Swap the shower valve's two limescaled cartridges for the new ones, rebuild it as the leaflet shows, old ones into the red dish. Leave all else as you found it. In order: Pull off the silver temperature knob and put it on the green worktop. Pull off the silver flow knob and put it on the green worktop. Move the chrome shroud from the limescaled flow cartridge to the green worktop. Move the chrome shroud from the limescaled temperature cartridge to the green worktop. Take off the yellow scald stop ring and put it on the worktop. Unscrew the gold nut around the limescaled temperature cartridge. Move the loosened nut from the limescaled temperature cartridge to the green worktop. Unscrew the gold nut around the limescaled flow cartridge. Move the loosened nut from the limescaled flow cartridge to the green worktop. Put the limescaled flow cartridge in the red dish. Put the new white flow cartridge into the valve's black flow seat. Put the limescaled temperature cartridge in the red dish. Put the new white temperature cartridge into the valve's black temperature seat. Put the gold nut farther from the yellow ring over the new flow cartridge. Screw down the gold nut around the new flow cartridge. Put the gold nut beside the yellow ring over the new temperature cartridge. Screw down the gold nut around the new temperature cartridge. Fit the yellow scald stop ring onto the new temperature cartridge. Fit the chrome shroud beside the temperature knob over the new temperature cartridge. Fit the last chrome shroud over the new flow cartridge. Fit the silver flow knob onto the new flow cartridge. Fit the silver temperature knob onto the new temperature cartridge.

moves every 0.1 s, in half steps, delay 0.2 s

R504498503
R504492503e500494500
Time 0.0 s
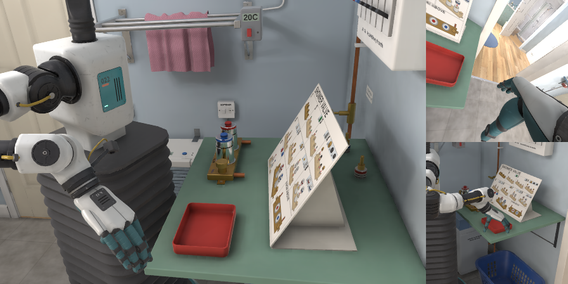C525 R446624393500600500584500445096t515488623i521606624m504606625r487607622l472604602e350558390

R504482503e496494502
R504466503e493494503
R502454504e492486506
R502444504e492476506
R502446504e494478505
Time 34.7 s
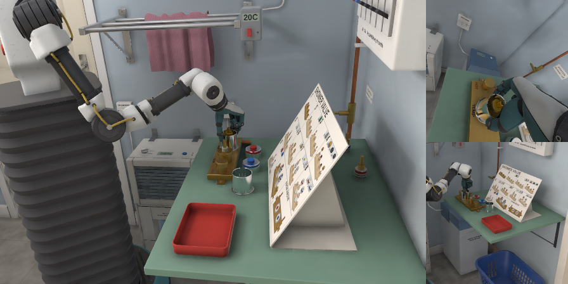C525 R503630539500600500566500576053t515511625i524578626m506579626r490541566l479539559e414599500

R496404502t500515498i500492499m500491498r500500497l501501498
R501406502r500500497l501501498
R519428506r500500497l500500498
R542458513
R568494520r500501497l500500498
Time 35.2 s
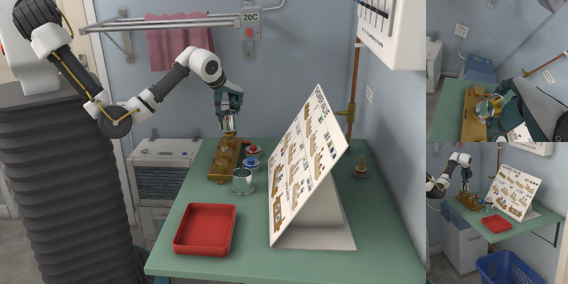C525 R504610539500600500566500575051t515512624i524577625m506579625r490540561l479540555e420596500

R588520526
R595544527
R588556526r499501498l500501499
R574566520
R560570518
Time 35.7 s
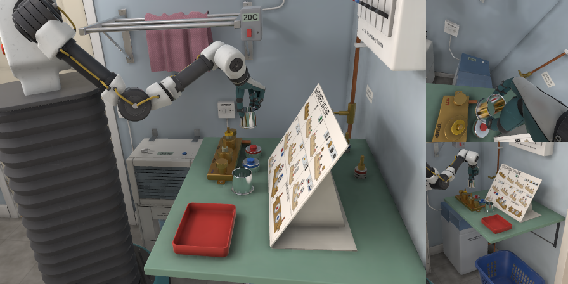C525 R524614544499600500565501576051t515512624i524577625m506579625r490541558l479540552e433587509

R544574512
R529574508
R513560505
R502538504
R496518502
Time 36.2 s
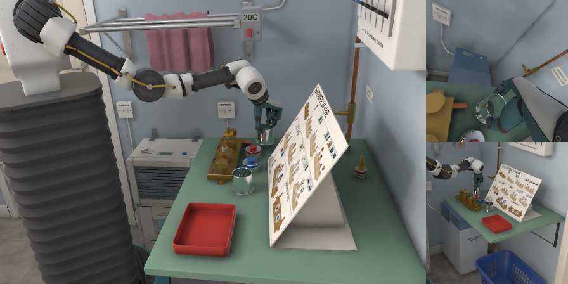C525 R537632547499600500565501576051t515512624i524577625m506579625r490542556l478541551e444576518

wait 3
Rt500510499i499495499m500494499r500501500
Rt500502500i500499500m500499500r500501500
Rt500499500i500502500m500502500r500499500
R498492501t500497500i500504500m500504500r500499500
R497472499t500494500i500509500m500507500r500499501l500500501
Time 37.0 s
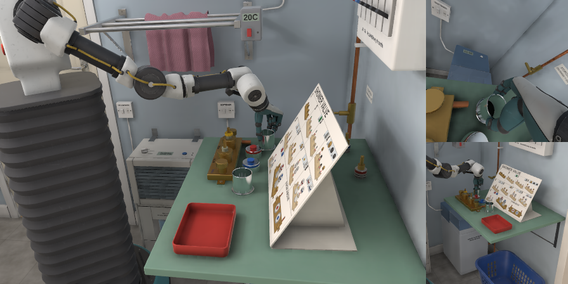C525 R537636548500600500566500576053t515510624i524578625m506579626r490542556l478541551e445574519

R497448499t500493500i500510500m500508500r500499502
R493434499t500497500i500506500r500499506l500498505
R488434499r500499504l500499504
R473442495r500500503
R457450490r500500502l501500502
